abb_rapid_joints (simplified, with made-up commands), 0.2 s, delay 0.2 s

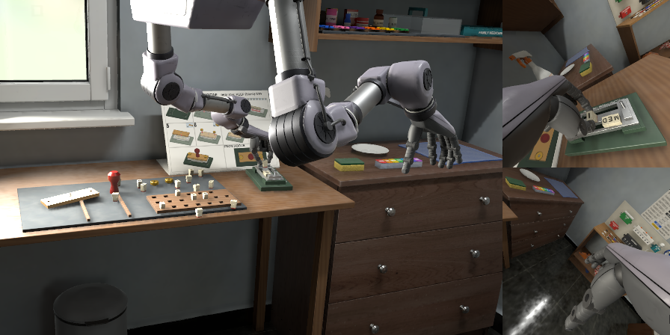R joints -19 28 129 16 -71 18, 385 -348 1072, 0 0 -100, 100 0 0, 96, tips 15 -12 123, 26 105 124, 5 106 125, -16 106 122, -40 102 103. L joints 6 15 71 39 -31 -26, 528 357 878, 21 -9 -97, -97 11 -22, 5, tips 15 -32 124, 22 -60 125, 5 -45 63, -12 -43 56, -28 -40 51. Torso joints 668. Base. Camera -688 -1052 1413, 61 74 -29, 78 -62 6
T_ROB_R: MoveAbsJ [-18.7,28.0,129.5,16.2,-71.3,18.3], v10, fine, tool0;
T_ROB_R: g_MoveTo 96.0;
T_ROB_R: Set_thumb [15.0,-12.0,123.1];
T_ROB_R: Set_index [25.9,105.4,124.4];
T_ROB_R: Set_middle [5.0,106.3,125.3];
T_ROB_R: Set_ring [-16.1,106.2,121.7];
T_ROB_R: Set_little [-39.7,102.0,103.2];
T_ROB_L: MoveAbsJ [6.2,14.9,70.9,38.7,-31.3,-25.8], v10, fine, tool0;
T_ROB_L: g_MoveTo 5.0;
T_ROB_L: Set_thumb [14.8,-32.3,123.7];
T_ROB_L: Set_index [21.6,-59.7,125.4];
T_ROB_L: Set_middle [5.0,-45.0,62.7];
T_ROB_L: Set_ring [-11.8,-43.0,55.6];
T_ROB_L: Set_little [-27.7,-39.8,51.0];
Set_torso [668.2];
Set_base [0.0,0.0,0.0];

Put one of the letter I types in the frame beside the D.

T_ROB_L: MoveAbsJ [7.8,14.5,66.2,41.9,-29.1,-30.2], v100, fine, tool0;
T_ROB_L: g_MoveTo 0.0;
T_ROB_L: Set_thumb [17.0,-42.1,120.8];
T_ROB_L: Set_index [20.6,-50.3,122.1];
T_ROB_L: Set_middle [5.0,-44.2,63.2];
T_ROB_L: Set_ring [-11.6,-42.4,55.8];
T_ROB_L: Set_little [-27.5,-39.9,51.0];
